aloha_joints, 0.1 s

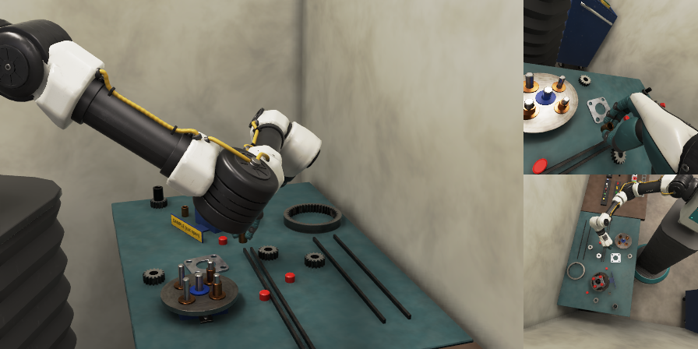R joints 1 56 97 93 -79 -69, 376 -389 949, 2 5 -100, 30 95 5, 9, tips 15 35 124, 23 59 125, 5 58 125, -10 43 56, -22 41 51. Torso joints 459. Base. Camera -802 -681 1491, 92 20 -33, 21 -98 -1
[0.013, 0.985, 1.700, 1.628, -1.374, -1.199, 0.10, 0.015, 0.035, 0.124, 0.023, 0.059, 0.125, 0.005, 0.058, 0.125, -0.010, 0.043, 0.056, -0.022, 0.041, 0.051, 0.459, 0.000, 0.000, 0.000]

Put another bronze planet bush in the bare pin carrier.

[0.008, 0.982, 1.750, 1.656, -1.487, -1.291, 0.00, 0.016, 0.053, 0.118, 0.022, 0.051, 0.122, 0.005, 0.049, 0.120, -0.010, 0.042, 0.056, -0.021, 0.041, 0.051, 0.459, 0.000, 0.000, 0.000]
